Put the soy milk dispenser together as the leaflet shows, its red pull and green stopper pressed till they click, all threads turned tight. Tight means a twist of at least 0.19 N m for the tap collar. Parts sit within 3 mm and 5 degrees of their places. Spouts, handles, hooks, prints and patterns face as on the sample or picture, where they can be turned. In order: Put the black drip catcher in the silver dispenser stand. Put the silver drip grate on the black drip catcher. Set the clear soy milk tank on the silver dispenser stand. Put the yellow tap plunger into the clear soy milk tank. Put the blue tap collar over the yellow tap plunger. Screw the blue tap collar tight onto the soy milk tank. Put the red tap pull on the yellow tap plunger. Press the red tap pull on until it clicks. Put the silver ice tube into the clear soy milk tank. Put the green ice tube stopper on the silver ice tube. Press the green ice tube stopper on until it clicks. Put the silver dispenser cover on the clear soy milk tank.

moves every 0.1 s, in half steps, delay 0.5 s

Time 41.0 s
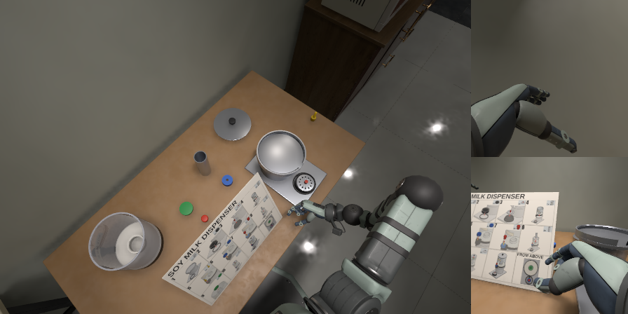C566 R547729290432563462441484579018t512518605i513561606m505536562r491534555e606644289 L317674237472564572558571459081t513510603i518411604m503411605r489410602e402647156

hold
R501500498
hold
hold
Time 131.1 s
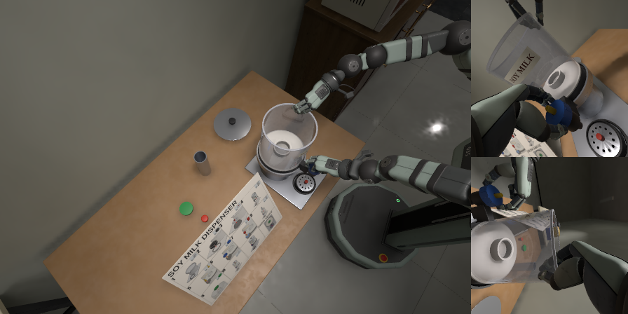C566 R550678370444583504452472417000t512530604i517539604m503542603r489547602e657630401 L567706331483598510589520458040t512489604i521436605m505438606r492464547e616606278

L502498503501518502500t504473494i497514497m499514495
L504498502501542502500
L503500501500564500500
L501498497500574500500
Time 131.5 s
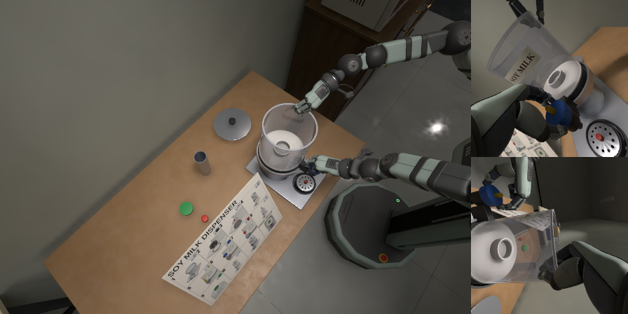C566 R550678370444583504452472417000t512530604i517539604m503542603r489547602e657630401 L566706331483598510589520459040t512489604i521436605m505438606r492464547e616606278

L501498497501576502500
L502498499501576502500
L503498501501576502500
L501498502501576502500
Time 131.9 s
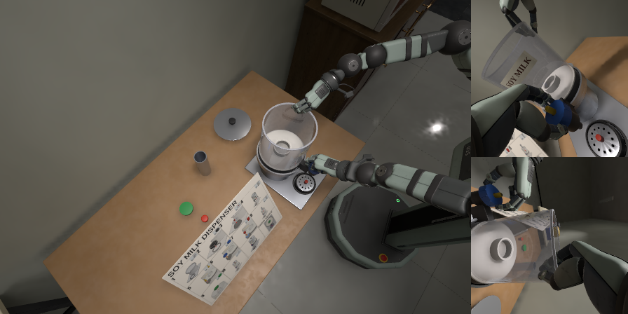C566 R550678370444583504452472417000t512530604i517539604m503542603r489547602e657630401 L566706332487598514573519434040t514489604i519436605m504438605r492464547e612610266

L500498500501576502500t500473494m501513496
L501498502501576502500
L501498502500570500500
L503498501500544500500
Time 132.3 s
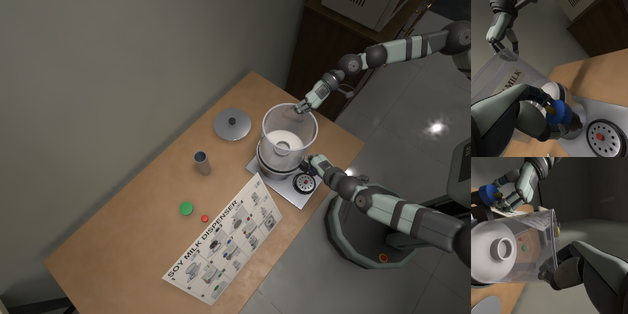C566 R550678370444583504452472417000t512530604i517539604m503542603r489547602e657630401 L566706331497598519526519405040t514489604i519436605m504438605r492464547e607618257

Rt509538477i498483490m501489493r502489494 Lt498473494
L503498498500502500500
hold
hold
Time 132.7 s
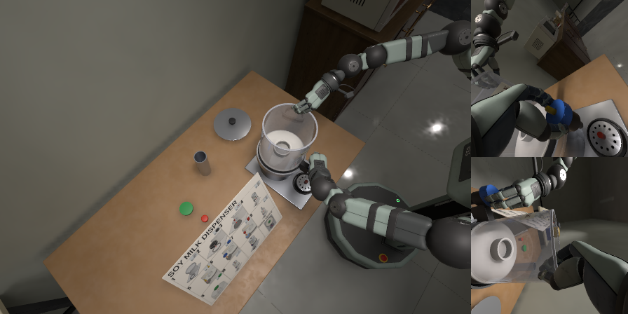C566 R550678370444583504452472417000t512530604i517539604m503542603r489547602e657630401 L566706332507598518472520406040t515489604i519436605m505438606r492464547e600626263

Lt500480496i500511498m500510497
L502498499500498500500t500493499i500504499m500504499
Lt500501500i499500500m500499500
L502498499500496500500i499499500
